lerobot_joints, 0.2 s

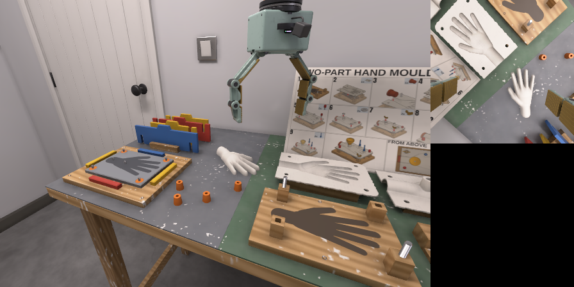R joints 14 27 123 0 30 -14, 623 -147 150, 0 0 -100, 0 100 0, 176. Torso joints 149. Camera 164 131 308, 88 -24 -41, -27 -96 -2
{"j1.pos": 13.9, "j2.pos": 27.4, "j3.pos": 122.9, "j4.pos": -0.2, "j5.pos": 29.8, "j6.pos": -13.8, "grip.pos": 100, "t1.pos": 149.4}

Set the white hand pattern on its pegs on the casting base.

{"j1.pos": 13.3, "j2.pos": 28.0, "j3.pos": 122.4, "j4.pos": -0.2, "j5.pos": 29.7, "j6.pos": -13.1, "grip.pos": 77, "t1.pos": 149.4}
